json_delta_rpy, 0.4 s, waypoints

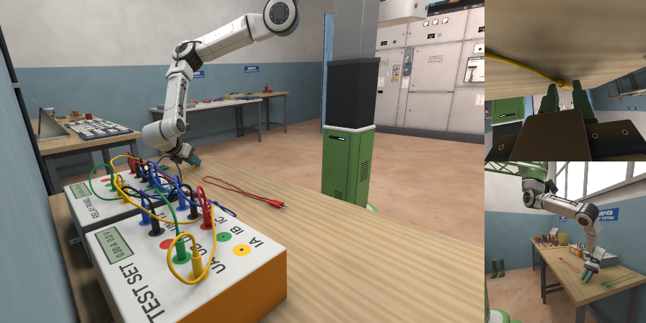R 627 -200 23, -67 -31 -67, 41 -91 0, 25. Base. Camera 1010 742 335, -52 -80 -31, -83 56 -6

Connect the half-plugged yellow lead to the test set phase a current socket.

{"arm": {"position": {"x": -0.8, "y": 0.1, "z": -4.2}, "rotation": {"roll": 0.1, "pitch": 0.3, "yaw": 0.0}, "grip": 0.00}, "base": {"forward": 0.0, "left": -0.1, "turn_left": 0.0}}
